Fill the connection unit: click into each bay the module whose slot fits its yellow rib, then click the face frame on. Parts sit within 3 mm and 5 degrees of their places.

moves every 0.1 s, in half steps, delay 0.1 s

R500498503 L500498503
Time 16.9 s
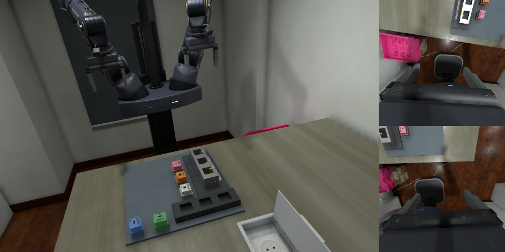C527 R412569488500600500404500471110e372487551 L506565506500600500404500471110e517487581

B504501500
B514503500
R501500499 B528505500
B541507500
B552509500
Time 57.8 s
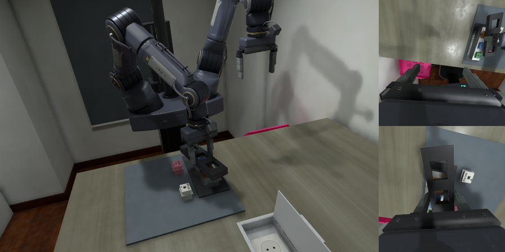C527 R497620427500600500408500460058e447511461 L552565465500600500404500471110e545486541

R499508564500534500500e511480525
R497512548500516500500e507492513
R499512527
R499508510
R499502504
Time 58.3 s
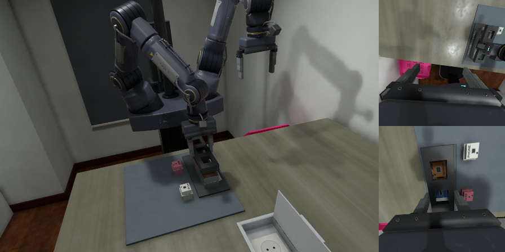C527 R497623437500600500403500475058e450508465 L552565465500600500404500471110e545487541

hold
R499498501
hold
R499502501
R499504501
R499508501
R500510500
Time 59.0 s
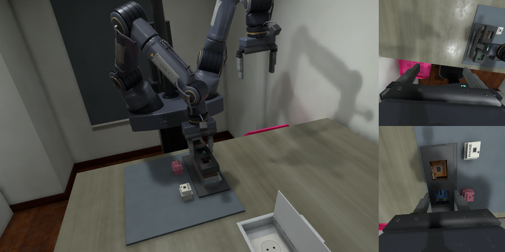C527 R497624437500600500403500474058e450509465 L552565466500600500404500471110e545487541

R499510501
R499510501
R499510501
R499510501
R499510501
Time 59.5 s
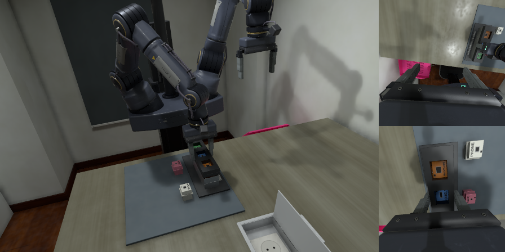C527 R497627437500600500403500474058e452511464 L552565466500600500404500471110e545487541

R499510501
R499510501
R499510501
R499510501
R499514501
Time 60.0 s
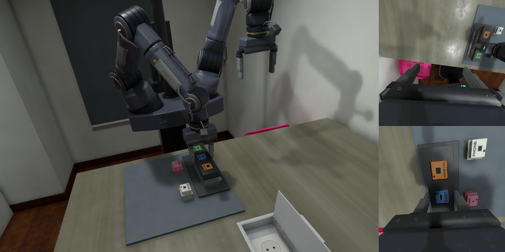C527 R497630437501600500403501474058e452512463 L552565466500600500404500471110e545486541

R499518501
R499522501
R499526501
R499530501
R499498501500500500500
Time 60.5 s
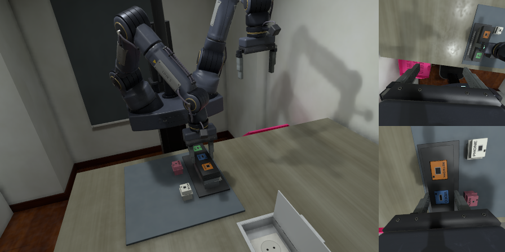C527 R497630437500600500403500475059e453512462 L552565466500600500404500471110e545486541

hold
hold
hold
hold
hold
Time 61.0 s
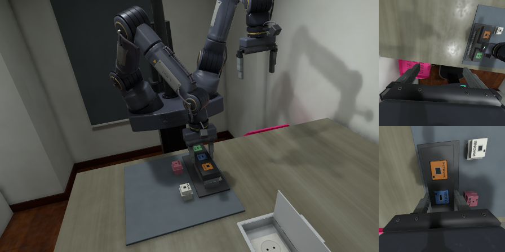C527 R497630437500600500403500475058e453512463 L552565465500600500404500471110e545487541

R499496501
R499494501
hold
hold
R499498501
hold
hold
hold
R499498501500500500517
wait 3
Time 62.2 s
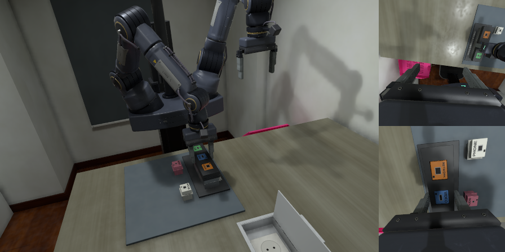C527 R497630437500600500403500475061e452512463 L552565466500600500404500471110e545486541

hold
hold
R497494503
R497480503
R497460503500500500535
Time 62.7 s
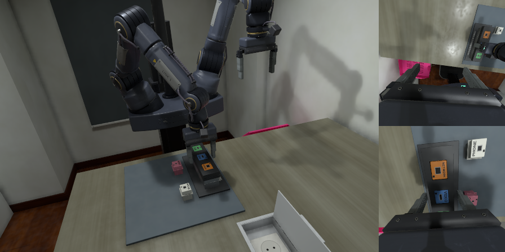C527 R497628437500600500403500475075e452511463 L552565465500600500404500471110e545487541

R493434507
R484418518
R470414532
R462424541
R462438541
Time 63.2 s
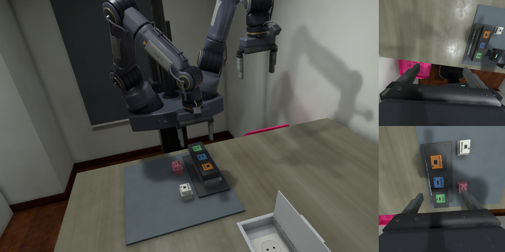C527 R492609443500600500403500475110e441498473 L552565466500600500404500471110e545487541

R467454535
R477472523
R487482513
R494492506
hold
